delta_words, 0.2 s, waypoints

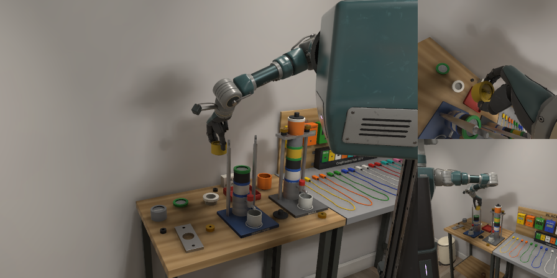R 32 342 1068, 17 98 7, -41 1 91, 48, tips 15 15 124, 24 78 125, 6 78 125, -10 42 56, -22 41 51. Base. Camera 595, 0 29 96, 100 1 0

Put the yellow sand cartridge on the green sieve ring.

R right 41 near 3 ccw 2 close 15t502529493i498484497m500485496r500499500l501499500 B500500500
